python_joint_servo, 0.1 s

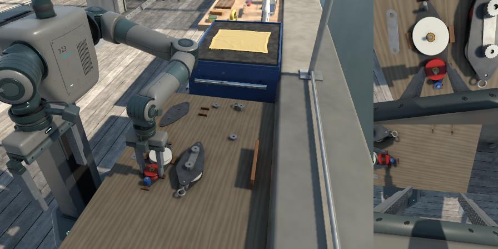R joints -2 116 7 123 -65 80 -147, 408 -469 263, 0 0 -100, 0 -100 0, 128. L joints 81 -6 -95 92 -99 86 12, 469 -179 24, 0 0 -100, 100 5 0, 56. Torso joints 712. Base. Camera 833 -784 739, -28 75 -60, 95 32 -4
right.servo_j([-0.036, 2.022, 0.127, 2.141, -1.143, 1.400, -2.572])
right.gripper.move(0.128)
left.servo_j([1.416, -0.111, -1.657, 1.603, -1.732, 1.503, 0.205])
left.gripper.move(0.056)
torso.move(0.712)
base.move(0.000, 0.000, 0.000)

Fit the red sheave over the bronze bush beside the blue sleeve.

right.servo_j([-0.041, 2.023, 0.130, 2.134, -1.140, 1.401, -2.577])
left.servo_j([1.403, -0.112, -1.670, 1.598, -1.743, 1.493, 0.204])
left.gripper.move(0.046)
torso.move(0.711)
